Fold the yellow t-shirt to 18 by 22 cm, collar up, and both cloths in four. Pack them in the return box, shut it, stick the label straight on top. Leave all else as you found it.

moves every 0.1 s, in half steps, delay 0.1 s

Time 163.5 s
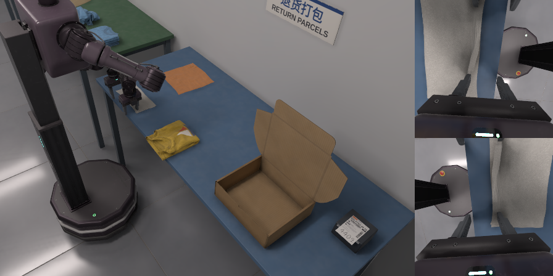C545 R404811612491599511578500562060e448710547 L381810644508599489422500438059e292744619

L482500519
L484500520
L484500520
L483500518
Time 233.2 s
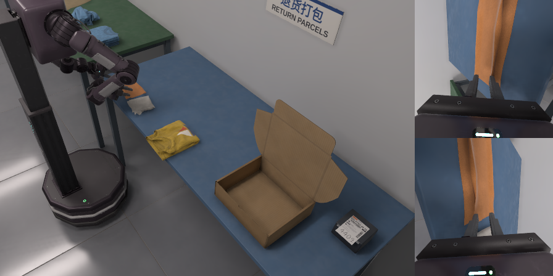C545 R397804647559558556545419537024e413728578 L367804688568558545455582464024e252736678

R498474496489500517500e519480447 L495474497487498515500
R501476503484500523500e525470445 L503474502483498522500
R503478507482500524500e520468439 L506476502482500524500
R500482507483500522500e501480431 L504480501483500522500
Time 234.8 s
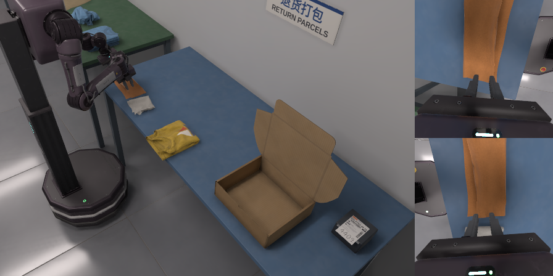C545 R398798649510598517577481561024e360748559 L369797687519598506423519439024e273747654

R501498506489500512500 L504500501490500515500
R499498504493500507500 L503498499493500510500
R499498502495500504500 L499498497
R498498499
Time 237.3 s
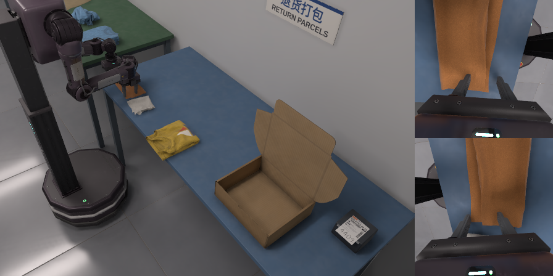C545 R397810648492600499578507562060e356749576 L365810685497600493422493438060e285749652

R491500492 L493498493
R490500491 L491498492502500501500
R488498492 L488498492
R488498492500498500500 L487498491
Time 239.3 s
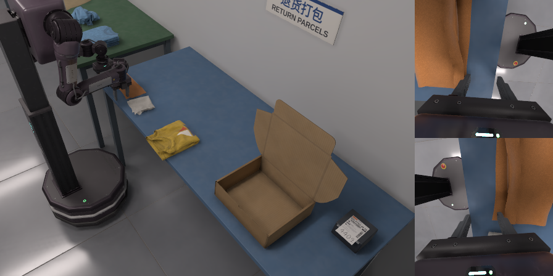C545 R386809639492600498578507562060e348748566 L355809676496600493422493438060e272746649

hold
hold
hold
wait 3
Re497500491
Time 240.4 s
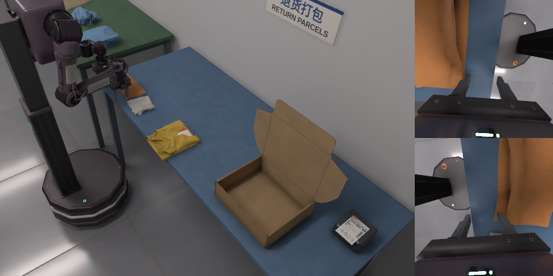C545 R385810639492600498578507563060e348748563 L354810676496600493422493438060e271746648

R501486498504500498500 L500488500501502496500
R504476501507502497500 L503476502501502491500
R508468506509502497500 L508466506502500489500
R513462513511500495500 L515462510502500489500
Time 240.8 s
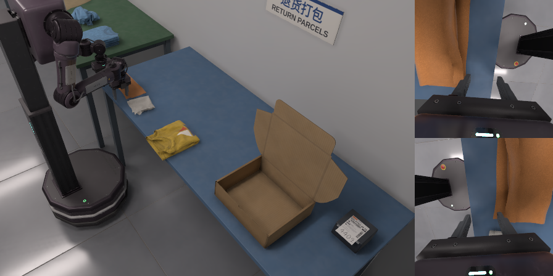C545 R386807639493600501578505562060e347747561 L354807676500600494421496438060e271745647

R522462522511500498500 L526462515500500490500
R528466531510500500500 L537466520497500491500
R529474536509500501500 L541474521496500492500
R529484536506500502500 L541482521497500493500
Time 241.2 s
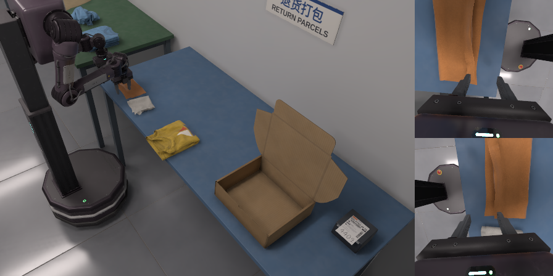C545 R390799644495599509578498562060e344747565 L360799679507599493421502438060e275746643

R523490530504500501500 L534490518499500494500
R514494522 L524496511
R506496509 L509498504
hold
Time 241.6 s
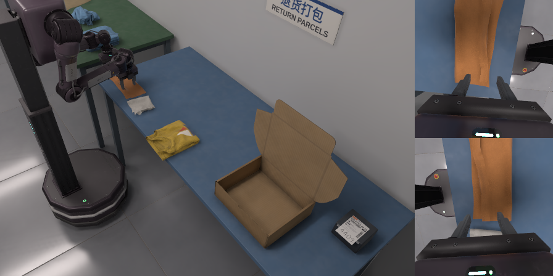C545 R395797651494599512578497562060e346748573 L368797683511599491421503438060e284747643

hold
R498500499502500501500
hold
hold
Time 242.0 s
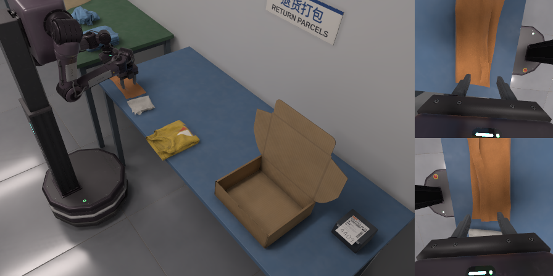C545 R396796651494599513578497562060e346748573 L368796683511599492421504438060e284747643

hold
R499504494498500499500 L497502498
R501508491497500498500 L493508496502500501500
R501514488495500497500 L492514494504500505500
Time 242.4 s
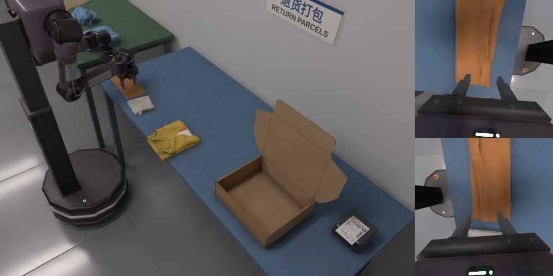C545 R396797651494599513578497562060e346748573 L368797684511599492421504438060e284747643

R502520487493500496500 L489520495506500506500
R503524485492500494500 L489526495507498507500
R501528484490500493500 L489528495507498507500
R500530486492500494500 L489528498507500507500
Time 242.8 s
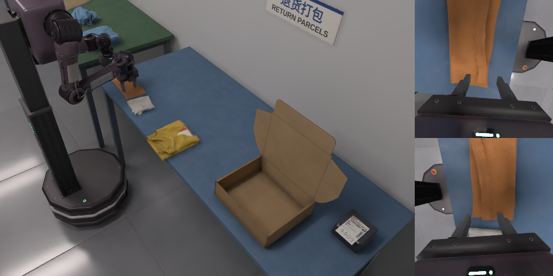C545 R396801648497600507578498562060e351749569 L366801683507600496422503438060e279748649

R501528488493500496500 L491530496506500506500
R501526491495500497500 L494526498502500504500
R499522494 L496522499
R498516496 L497518498
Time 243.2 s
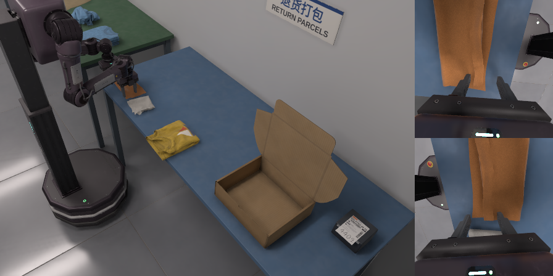C545 R397808646501600502578498562060e357749565 L364808682502600500422501438060e277748655

R499512497 L497512498
R498506499
hold
hold
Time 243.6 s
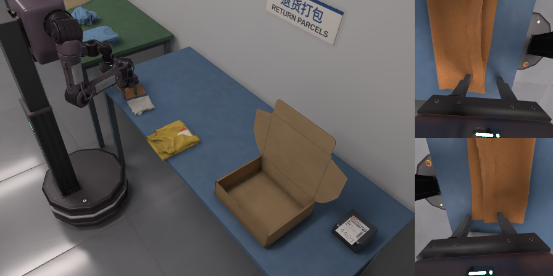C545 R397811646501600502578498562060e358749564 L364811682502600499422501438060e277748655

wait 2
R498500496 L498500496
R494500494 L494500494
R492500494 L492500494
R492500494 L492498494
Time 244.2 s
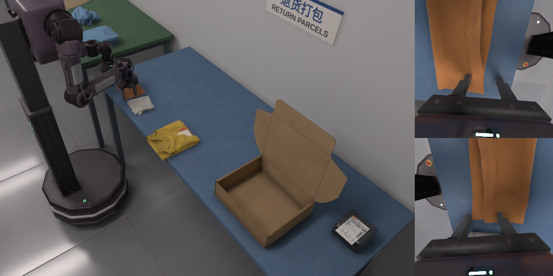C545 R396811645501600502578498562060e358749564 L363811682502600499422501438060e277748655

R492498494 L493498493
R492498494 L494498494
R494498494 L493496496
R494496494 L493496496
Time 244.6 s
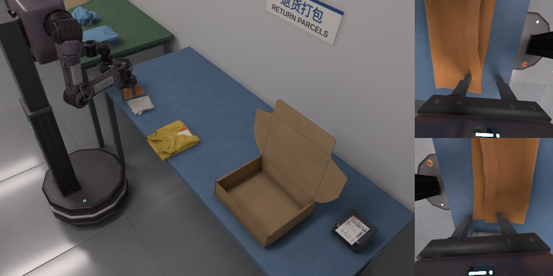C545 R395811644501600502578498562060e357749562 L362811681502600499422501438060e275747655

R493494496 L493496496
R493494496 L493494496
R493494496 L493494496
R493494496 L494494494
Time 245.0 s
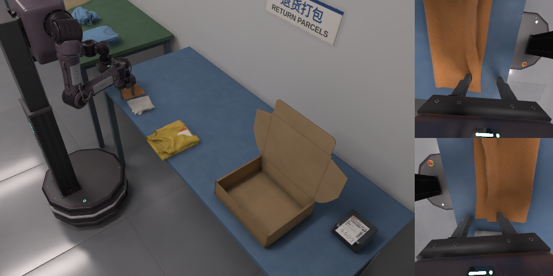C545 R393810643501600502578498562060e356749561 L361810680502600499422501438060e274747654

hold
hold
hold
R495496497 L495496497
R491494492 L490494493
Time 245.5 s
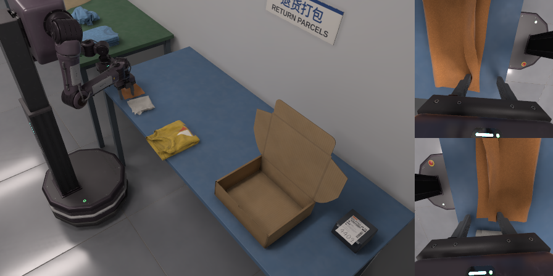C545 R393809643501600502578498562060e356748561 L360809679502600499422501438060e273747654

R490496491 L487496491
R490496491 L490496491
R488496492 L491496492
R488498492 L490498491
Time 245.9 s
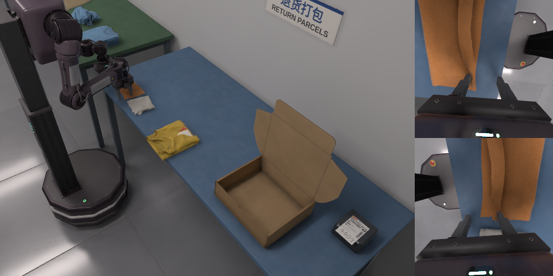C545 R391808641501600502578498562060e354748559 L358808678502600500422501438060e271746654

R490500491 L490500491
R490500491 L490500491
R491500492 L488500492
R491502492 L488502492
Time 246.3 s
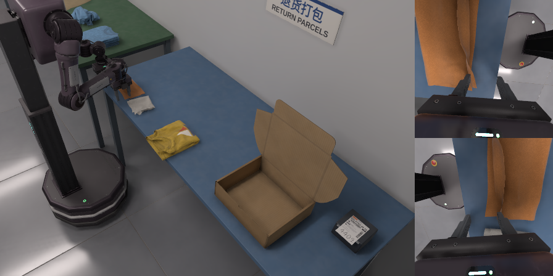C545 R389808639501600502578498562060e354747556 L356808676502600499422501438060e268745654

R488506492 L490504493
R490508493 L493506493
R494508494 L494508494
R496508495 L495510497
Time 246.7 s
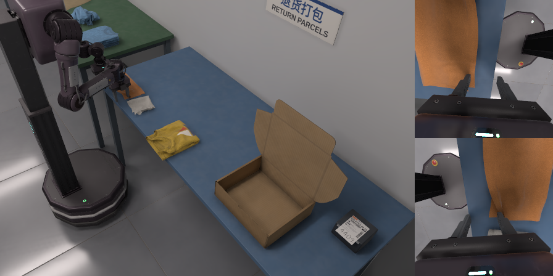C545 R387810638501600502578498562060e354747554 L354810674502600499422501438060e266745654

R497506498 L497506498
hold
L498500499
hold
R498496499 L498498499
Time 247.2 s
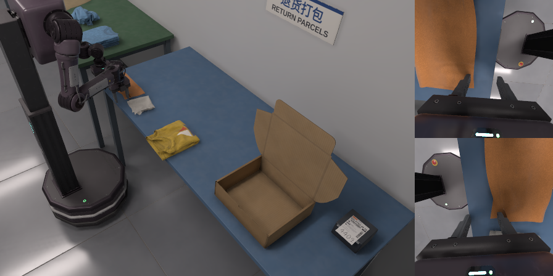C545 R386811638501600502578498562060e354747554 L354811674502600499422501438060e266745654

R497486498 L498488499
R495476497 L498476499
R497468498 L499464502
R500464500502500501500 L502456508499500497500
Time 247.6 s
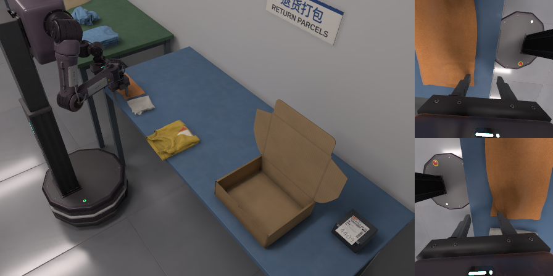C545 R386807637501600502578498562060e353747553 L354807674502600499422501438060e265744653

R506466506503500502500 L508454527
R512470511504500501500 L513454545499500497500
R518474517504500501500 L519456558498500496500
R520476521504500501500 L520458564498500496500
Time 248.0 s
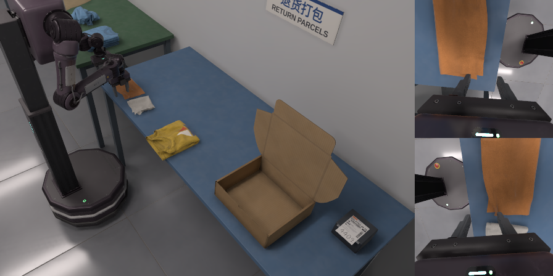C545 R388800639500600504578497562060e349747556 L356797682504600499422503438060e269745649

R522478522503500502500 L521462562501500496500
R520480523503500502500 L520466559503500495500
R518482527503500502500 L516472554
R516484526503500502500 L515476546504500498500
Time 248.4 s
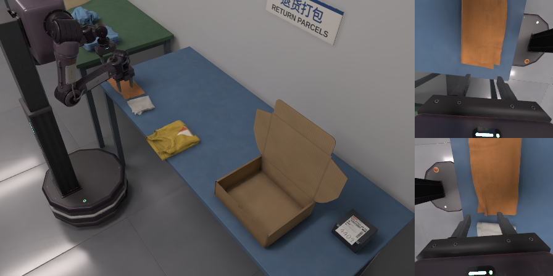C545 R393796645498600507578497562060e347748564 L361790696508600499422505438060e282747646

R513490521 L513484535
R507494514 L509490526
R506496506 L504494512
hold
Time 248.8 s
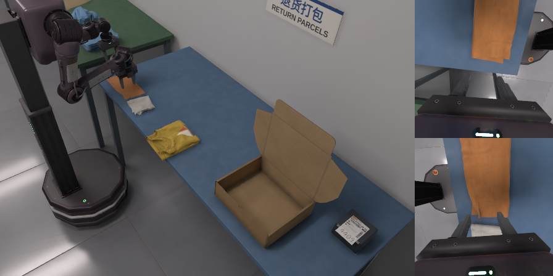C545 R396794649497600508578497562060e348748570 L364787703508600500422506438060e288749649

hold
L499498497501500498500
hold
hold
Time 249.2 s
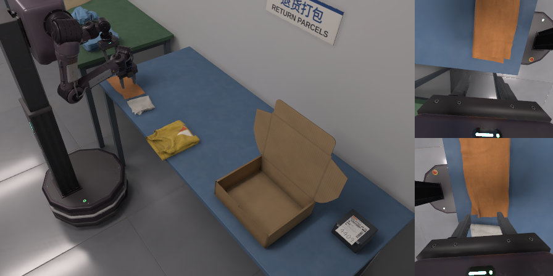C545 R396794649497600508578497562060e348748571 L364786703509600500422507438060e289749649

L498500499
R498498499
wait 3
B497501505
B488502518
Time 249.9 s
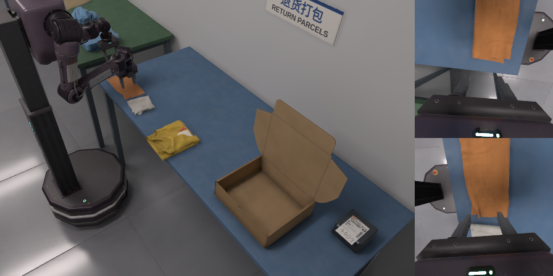C545 R396794649497600508578497562060e348748571 L364787703509600500422507438060e288749649

B476504536
B466505550
R489496495501500498500 B461506558
B460506560
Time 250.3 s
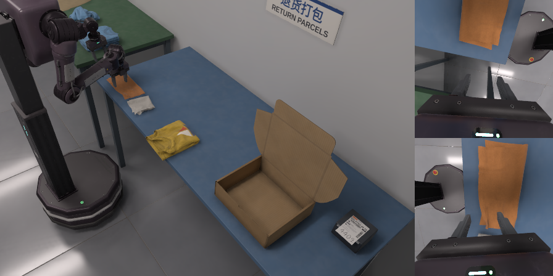C545 R380794653496600508570497571060e343748569 L341787703509600501430507429060e276748641

B465505554
B474504540
B486502523
hold
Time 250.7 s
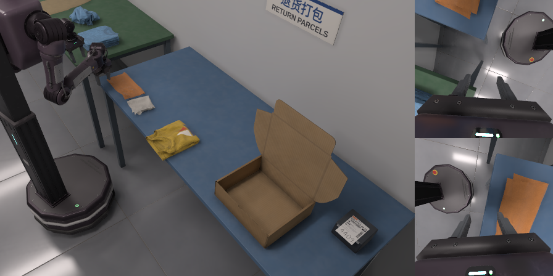C545 R359794655496600508559496581060e335748567 L313786698509600503441508419060e257749627

hold
hold
hold
hold
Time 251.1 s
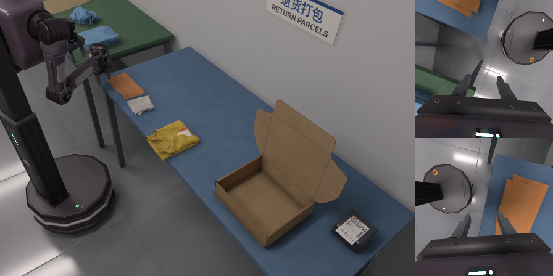C545 R360794656495600507559497581060e335748567 L315787699508600503442507419060e257749626

hold
hold
hold
hold
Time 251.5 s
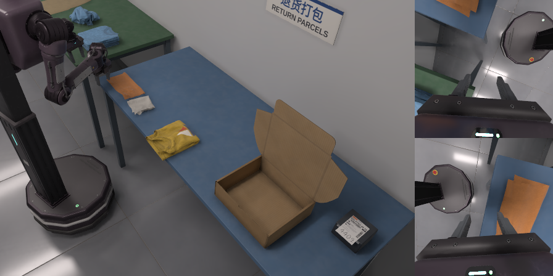C545 R359794655495600508559497581060e335748567 L314786699509600503442507419060e256749626

hold
hold
hold
Re492500512
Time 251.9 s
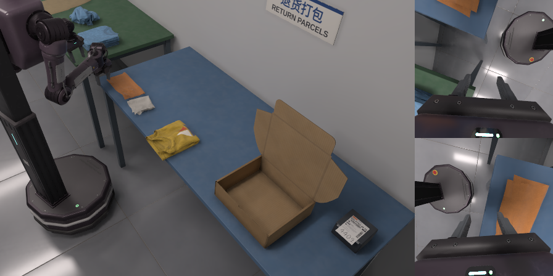C545 R360794655495600508559497581060e335748567 L314787699508600503442507419060e256749626

R500500500500502500470
R504500505500506500500
R506498509501510498500 L498498499
R512498515501516498500 L498496499
